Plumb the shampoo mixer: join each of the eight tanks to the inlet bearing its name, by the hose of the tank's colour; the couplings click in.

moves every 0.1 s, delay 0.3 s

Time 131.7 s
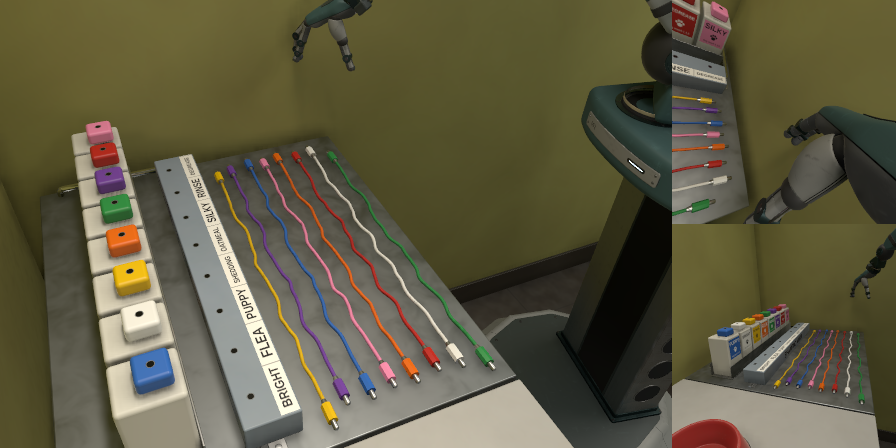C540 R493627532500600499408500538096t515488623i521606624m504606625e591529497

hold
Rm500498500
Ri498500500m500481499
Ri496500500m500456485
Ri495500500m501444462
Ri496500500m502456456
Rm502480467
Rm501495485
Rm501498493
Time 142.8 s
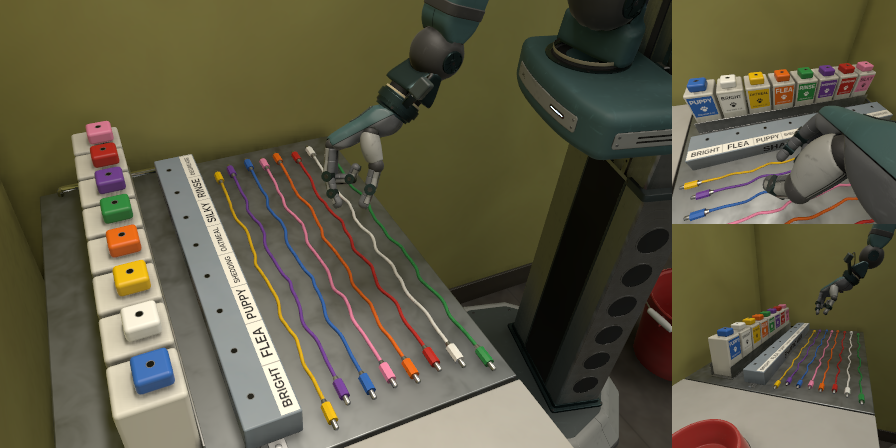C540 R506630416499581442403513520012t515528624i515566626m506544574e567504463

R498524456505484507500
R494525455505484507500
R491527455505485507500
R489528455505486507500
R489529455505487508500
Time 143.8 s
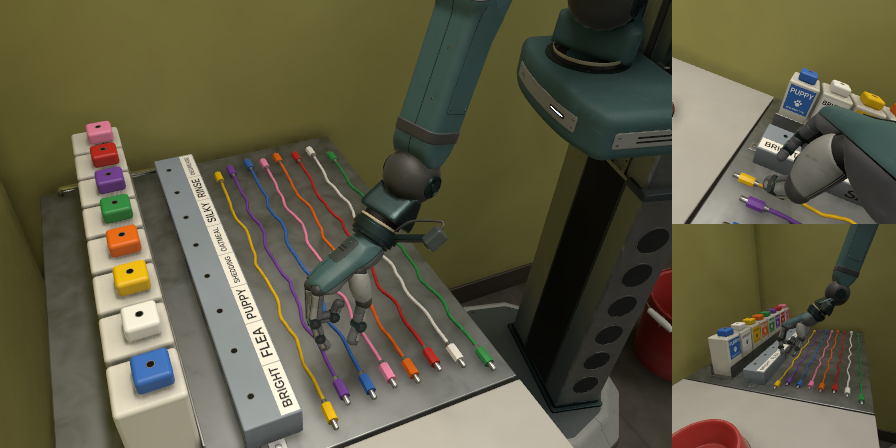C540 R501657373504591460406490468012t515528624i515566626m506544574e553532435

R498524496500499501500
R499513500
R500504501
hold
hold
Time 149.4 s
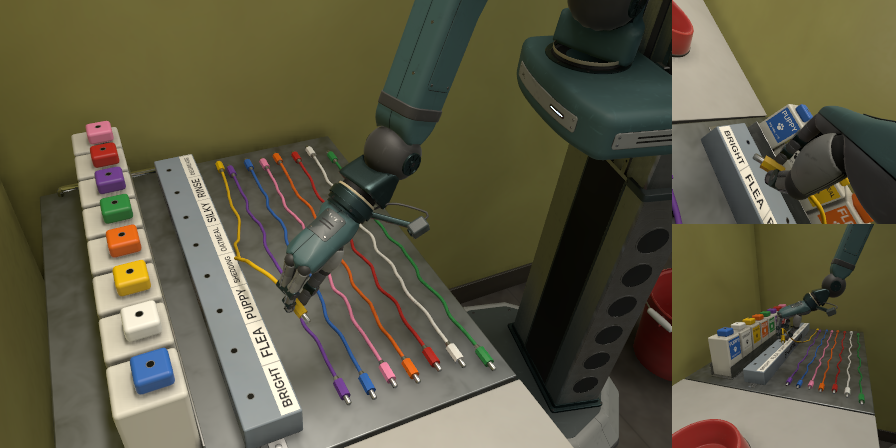C540 R487647386466593491439470426003t516534624i516558626m506545563e552527441

R490482519510494516500
R490482519510494515500
R490482519510495515500
R490483520510495515500
R489483519511496515500
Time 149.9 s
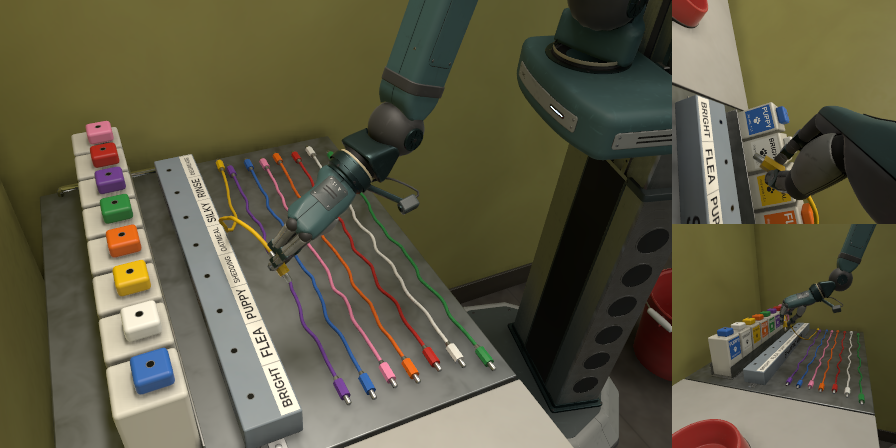C540 R481637396442581498458468415003t516534624i516558626m506545563e553522446

R487484517511496515500
R482485512511496516500
R476488507512497515500
R465492497511497514500
R456495489511497514500
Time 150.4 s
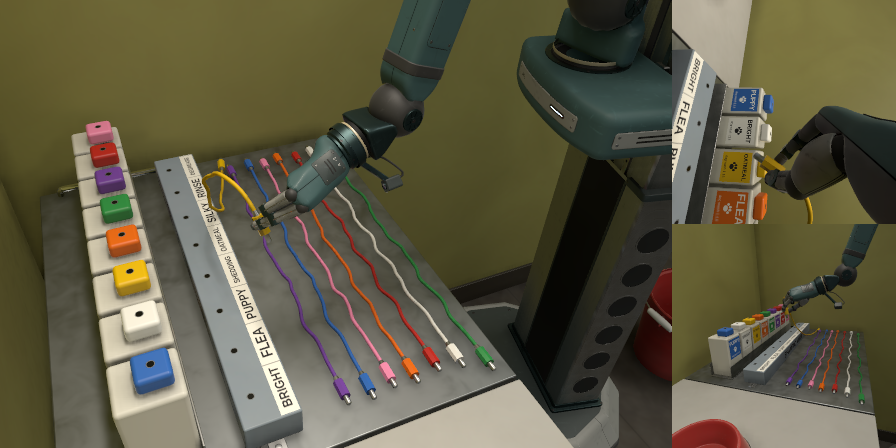C540 R475627405422563506473476407003t516534624i516558626m506545563e553519451

R452500481510497512500t501513496i502487495
R453502477508497510500t501515495i503484494
R455504475506498508500t501518494i503482493
R458506476506498508500t501521493i504480492
R464509479505498507500t501523491i504478490
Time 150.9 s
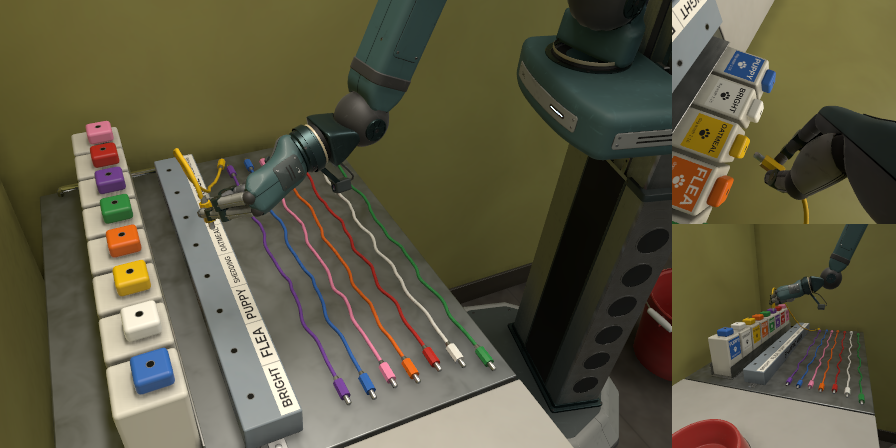C540 R456622402409540511483489402003t517534624i516558626m506545563e547526449

R471511482504499505500t501525490i504475489
R483512488502499503500i501474488
R493513493t502524490
R499509497t502521492i503478490
R500504498t501514495i502485494
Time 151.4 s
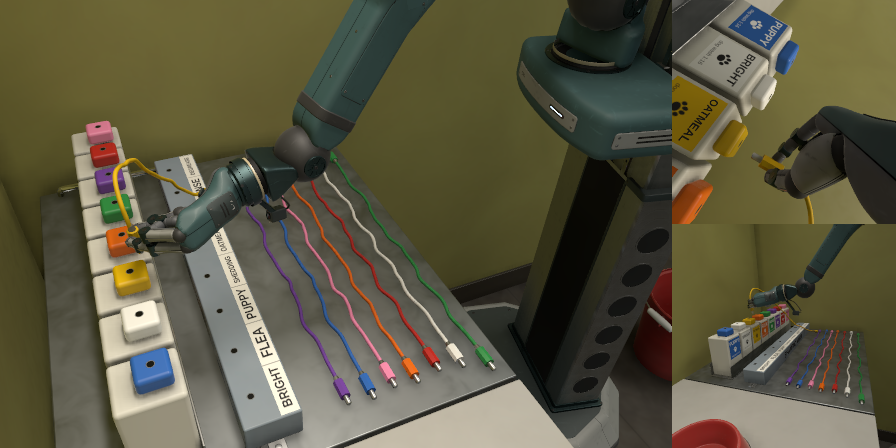C540 R435625392404527512487497401002t517535624i518558626m506545563e539543445

Rt501510497i501488496
hold
hold
hold
hold
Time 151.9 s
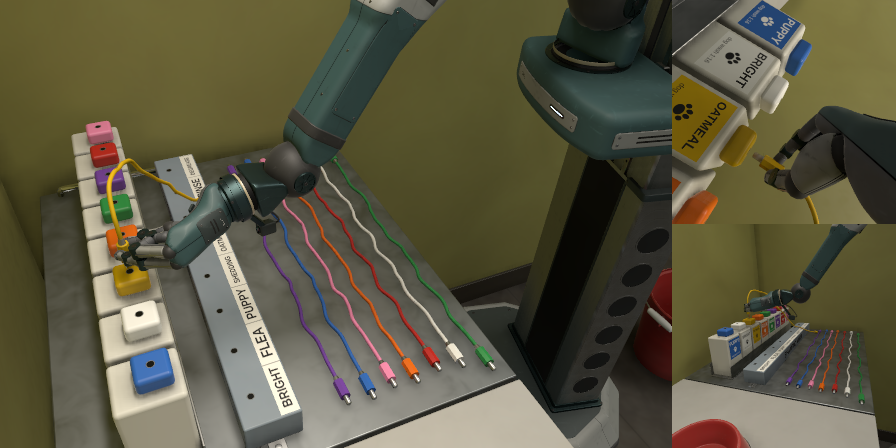C540 R433629390404525511488497401003t517534624i516558626m506545563e537547444

R500502501502500500500
R500504502
R500505502502500500500
R500504501t499512497
R500504500
